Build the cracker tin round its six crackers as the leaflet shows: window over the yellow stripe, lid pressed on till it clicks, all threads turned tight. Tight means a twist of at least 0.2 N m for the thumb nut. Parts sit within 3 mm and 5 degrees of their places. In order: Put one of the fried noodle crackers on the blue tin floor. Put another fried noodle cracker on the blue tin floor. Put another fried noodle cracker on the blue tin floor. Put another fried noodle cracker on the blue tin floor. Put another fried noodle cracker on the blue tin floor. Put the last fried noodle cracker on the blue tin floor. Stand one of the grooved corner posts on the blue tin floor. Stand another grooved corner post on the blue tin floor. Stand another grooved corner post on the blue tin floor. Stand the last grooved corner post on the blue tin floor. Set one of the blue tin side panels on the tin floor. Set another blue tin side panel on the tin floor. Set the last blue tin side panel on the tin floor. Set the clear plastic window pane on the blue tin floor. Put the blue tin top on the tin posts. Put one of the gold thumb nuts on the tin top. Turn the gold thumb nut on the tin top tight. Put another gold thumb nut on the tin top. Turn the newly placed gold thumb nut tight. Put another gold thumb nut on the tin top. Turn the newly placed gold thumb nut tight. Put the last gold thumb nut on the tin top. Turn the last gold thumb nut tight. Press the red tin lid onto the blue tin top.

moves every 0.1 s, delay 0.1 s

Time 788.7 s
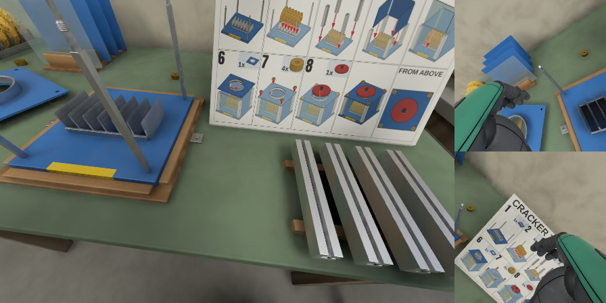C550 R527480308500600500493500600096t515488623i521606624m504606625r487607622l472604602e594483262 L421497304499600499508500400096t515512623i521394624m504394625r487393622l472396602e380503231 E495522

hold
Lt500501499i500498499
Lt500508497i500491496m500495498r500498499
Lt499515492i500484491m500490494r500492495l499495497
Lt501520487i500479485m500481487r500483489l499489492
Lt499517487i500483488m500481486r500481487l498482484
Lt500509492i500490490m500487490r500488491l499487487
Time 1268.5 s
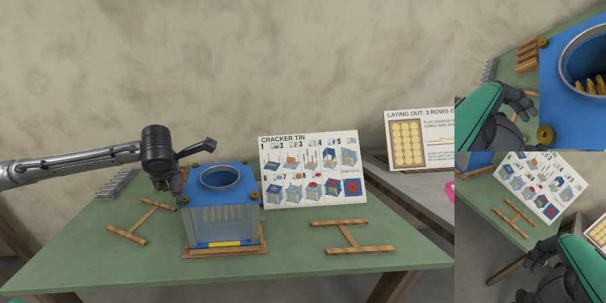C526 R615566258499600501489499599031t515524624i523570625m507570625r490540566l478539559e601520153 L461574341500600500541500409039t513484625i523430625m506430625r490459562l479462554e390530289 E523517

L504499515
L509499514e510488509
L513499511
L516499507
L517499501
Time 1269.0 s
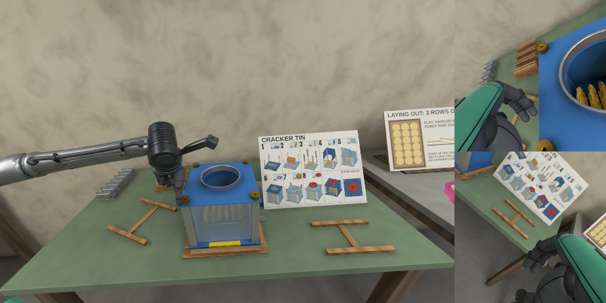C526 R616566258500600501489499599031t515524624i523570625m507570625r490540566l478539559e602520153 L464574346499600500541500409038t500483623i523429625m506430625r490459562l479462554e395526293 E523517

L518499496
L516500491
L513502488
L507503487
L504502486
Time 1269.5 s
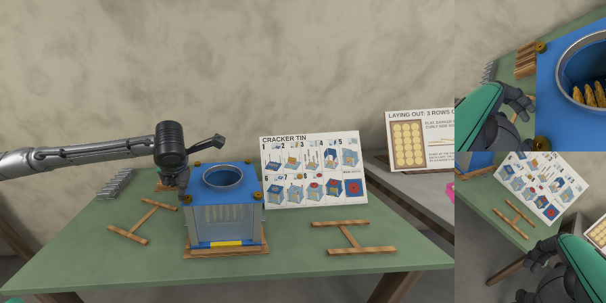C526 R616566258500600500489500599031t515524624i523570625m507570625r490540566l478539559e602520152 L466574342499600501542501409027t502467621i522421626m506430625r490459562l479462554e395525293 E523517

L505501486
L508500489
L509499494t506498500i502511499
Lt498495499i502515498
L506499498t501500500i503514499
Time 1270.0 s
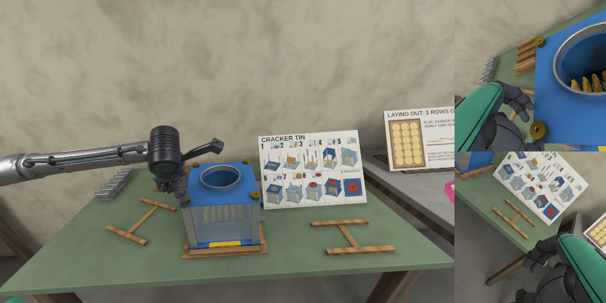C526 R616566258500600500489499599031t515524624i523570625m507570625r490540566l478539559e602520152 L465574338499600501543501410039t513477624i521416626m506430625r490459562l479462554e394526292 E523517

Lt503501500
Lt504501501
L506496498t502494499i502499499m500502499r500500504l500499505
L506491498t502484497i502504499m500507498r500500502l500498503
L505487498t502475492i501510499m500511496r500499498l500498500
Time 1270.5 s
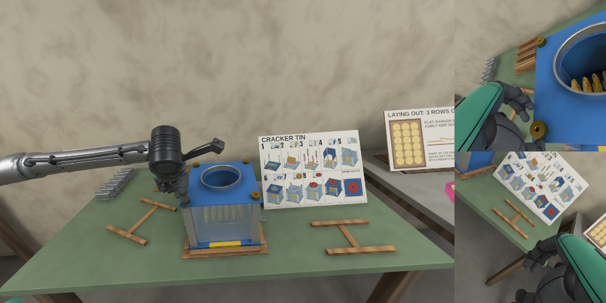C526 R616566258500600500489499599031t515524624i523570625m507570625r490540566l478539559e602520152 L466574338500600500543501410037t515476624i522416626m506431624r490459564l479462557e394526292 E523517

L502487499t503475492i500510500m500510497r500500497l501499497
L499491501t502484494i500510499r500500497
L499495501t498521506i501506500m500489504r500500502l500500502
Lr500500502
Ll500500502
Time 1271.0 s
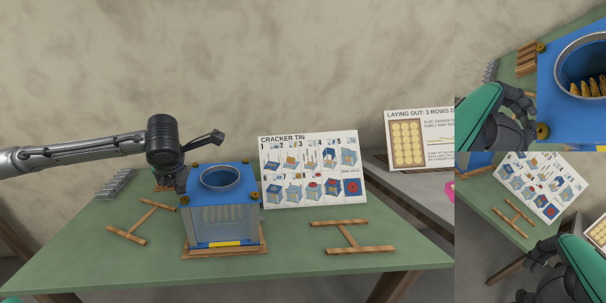C526 R615566258499600500489499599031t515524624i523570625m507570625r490540566l478539559e601520152 L466569338500600501541501409015t516462621i523429625m506436624r490459562l479461556e394525292 E523517

Lr500500502l500500502
Lr500500502
Lr500500502
Ll501500501
Lr500501501
L500501500
L500505500
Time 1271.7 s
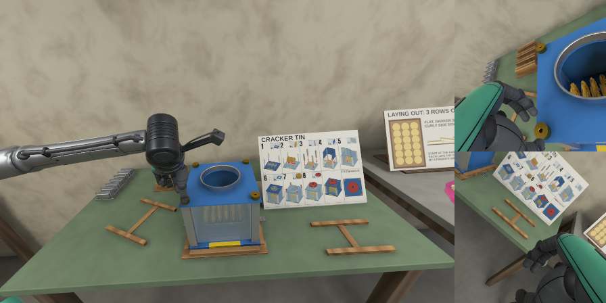C526 R615566258499600501489499599031t515524624i523570625m507570625r490540566l478539559e601520152 L466569338500600501541501409032t515477624i524430625m506430625r490460566l479461559e394525292 E523517

L500510499
L500512499
L499511500
L499507500
hold
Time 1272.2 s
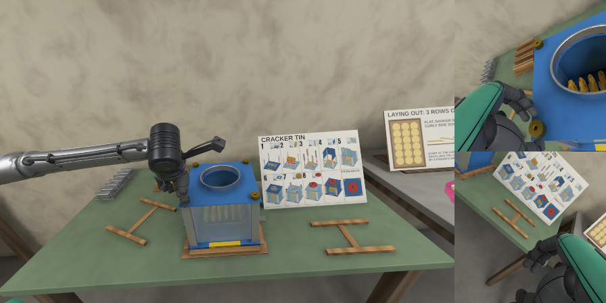C526 R615566258499600501489499599031t515524624i523570625m507570625r490540566l478539559e601520152 L466574338500600501541501409032t515477624i524430625m506429625r490460566l479461559e393526292 E523517

hold
hold
L501500501500492500500
L501500501500484500500e514486511
L501500501500474501500
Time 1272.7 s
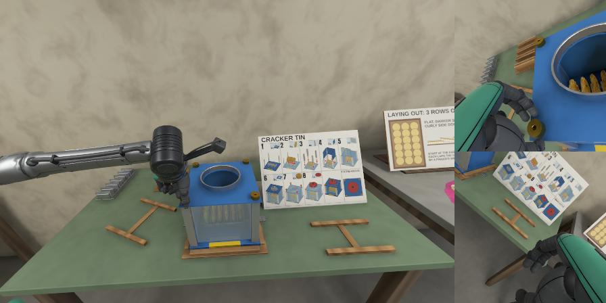C526 R615566258499600501489499599031t515524624i523570625m507570625r490540566l478539559e601520152 L467574338500600501550501414032t515477624i524430625m506429625r490460566l479461559e396524294 E523517

L500500500499469501500
L500500500499471500500
L500500500500478500500
L499500500500488500500
Lt503499500
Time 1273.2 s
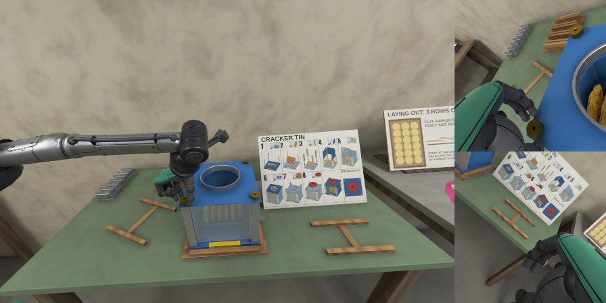C526 R615566258499600501489499599031t515524624i523570625m507570625r490540566l478539559e601520152 L466574338499600501581501441033t513478624i524430625m506429625r490460566l479461559e405519301 E523517

L500500501500499500500i500499500
Lt504498500
hold
Lt503499500i500504500m500505500
L500500501500501500500
Lt502499500i500504500m500505500
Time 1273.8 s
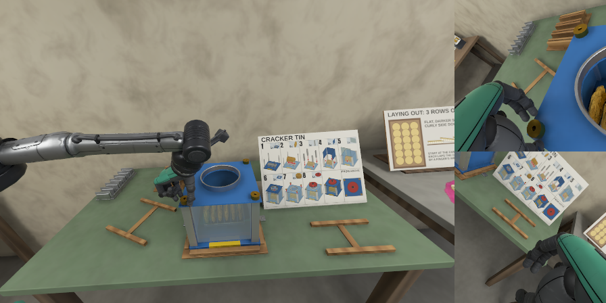C526 R615566258499600501489499599031t515524624i523570625m507570625r490540566l478539559e601520152 L466574338499600501581501442032t513478624i524431625m506432626r490460566l479461559e405519301 E523517

L500500501500501500500i500505500m500505500
L500500501500501500500m500505500
L500500500500502500500i500505500m500505500
L500500500500505500500i500505500m500505500
L501500500500510500500i500505500m500501499
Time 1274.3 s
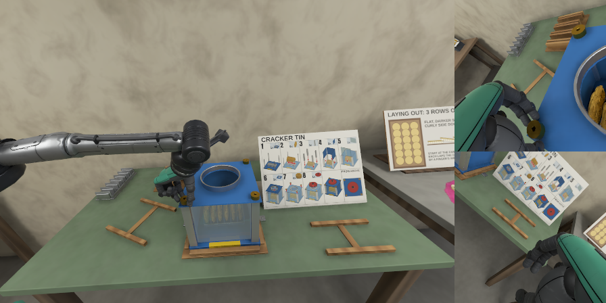C526 R615566258499600501489499599031t515524624i523570625m507570625r490540566l478539559e601520152 L466574338499600501579501439026t513479624i524438625m506438626r490460566l479461559e404520301 E523517

L501500501500522499500t502497500i500501500m500502499e484505488
L502500501500539499500t502489498i499504498m500506497r500500499l500500499
L501501500500552500500t502481495i498508497m500509496r500500497l500500497
L500500499500557500500t502476493i498511496m500512495
L500500500500557500500t501478493r500500497
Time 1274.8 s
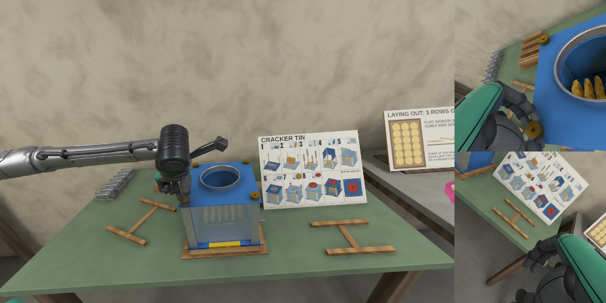C526 R615566258499600501489499599031t515524624i523570625m507570625r490540566l478539559e601520152 L467574338499600500533500406018t516473624i523440625m506441625r490460564l479461558e390529289 E523517

L500500500500557499500i498512496m499512495r500500497l501499498
L501500499500557499500l501499498
L500500499500558499500r500500497l501499498e488525474
L500500499500558499500r500500497l500500498
L500500499500557499500
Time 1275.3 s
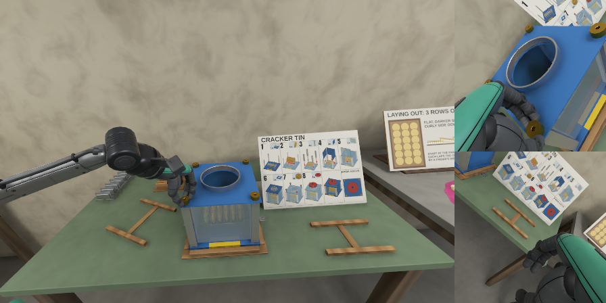C526 R615566258499600500489499599031t515524624i523570625m507570625r490540566l478539559e601520152 L467574338499600499431499427017t517472624i523440625m505441625r490460560l479460554e381542275 E523517

L500500500499557499500t499479494r500499498l500500498
L500500499499557499500
L500500499499558499500
L500500500499558499500t498479493r499499499l500499499e523471533
L499500500499558500500
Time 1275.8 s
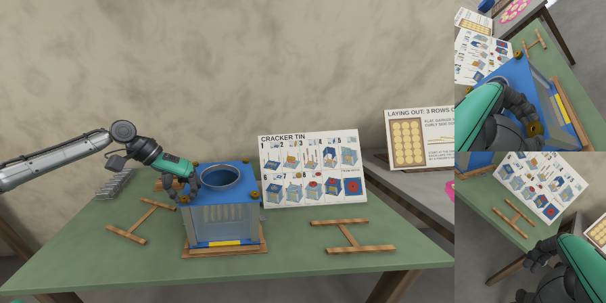C526 R615566258499600501489499599031t515524624i523570625m507570625r490540566l478539559e601520152 L467574337499600499401499517017t516472624i523440625m505441625r490459557l479459552e387534285 E523517

L499500500500557500500e534471537
L500500499499557500500t498480493r500499499l500499499
L500500500499558501500e540479533
L500500500499556501500
L500500500500551501500
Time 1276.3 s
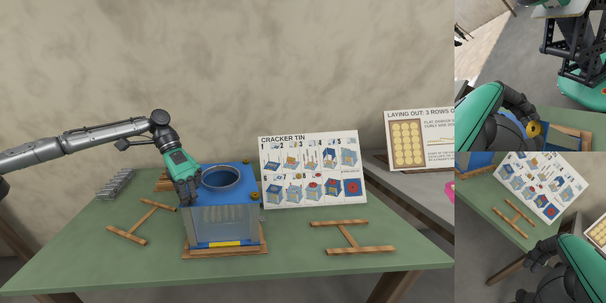C526 R615566258499600501489499599031t515524624i523570625m507570625r490540566l478539559e601520152 L467574337499600499451500587017t516472624i523440625m505441625r490458556l478458551e404523301 E523517

L500499500499538500500e525492515
L500499500499520501500
hold
hold
Lt498485496i499509497m500509496r500499500
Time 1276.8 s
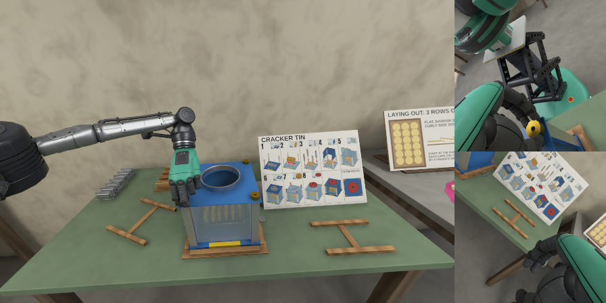C526 R615566258499600501489499599031t515524624i523570625m507570625r490540566l478539559e601520152 L467574337498600499492501600017t516472624i523440625m505441625r490458556l478458551e411521305 E523517

L501499500500499500500t499495499i500503499m500503499
L501499500500495500500t500501500i500499500m500499500r500501500
L501500501500489500500t500501500i499498500r500501500
L500500501500471500500t500501500i499498500m500498500
L500500501500453500500t500502500i500498500m500498500e470508480
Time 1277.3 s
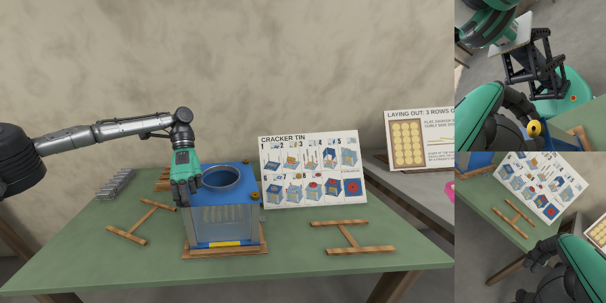C526 R615566258499600501489499599031t515524624i523570625m507570625r490540566l478539559e601520152 L467574337498600499474500597021t515474624i523437626m505439625r490458556l478458551e408522304 E523517

L500500500500443500500t500505500i500494500m500492500r500500501l500501501
L500500500500440500500i500493500m501490500r500502503
L499500500500440500500t500502500i500495500m501490500r500501506l501502505
L499500501500440499500t500498500m502493500l501501503
L500500501501440499500r500500503l501501506
